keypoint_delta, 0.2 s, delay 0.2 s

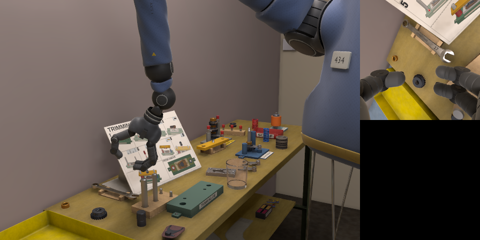R -192 416 1226, -51 85 11, 86 52 -2, 46, tips 0 -35 159, 15 34 160, -15 34 160. Base. Camera 573, -1 22 98, 100 3 0

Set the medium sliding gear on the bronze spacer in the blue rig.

R398530440555546478579511479t500500500i500500500m500500500 B500500500
